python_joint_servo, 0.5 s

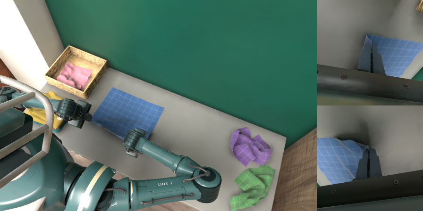R joints 85 62 -113 138 -129 68 172, 337 -206 829, 27 6 -96, -96 -5 -27, 2. L joints 47 27 -72 125 -143 101 172, 361 53 830, 31 -6 -95, 95 2 31, 2. Torso joints 367. Base. Camera -14 -397 1911, 46 15 -88, 39 -92 5
right.servo_j([1.488, 1.088, -1.979, 2.406, -2.246, 1.190, 2.994])
right.gripper.move(0.002)
left.servo_j([0.814, 0.478, -1.258, 2.185, -2.494, 1.769, 3.008])
left.gripper.move(0.002)
torso.move(0.367)
base.move(0.000, 0.000, 0.000)

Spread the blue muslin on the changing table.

right.servo_j([1.485, 1.086, -1.986, 2.402, -2.245, 1.186, 2.973])
right.gripper.move(0.000)
left.servo_j([0.789, 0.468, -1.244, 2.183, -2.508, 1.785, 3.014])
left.gripper.move(0.005)
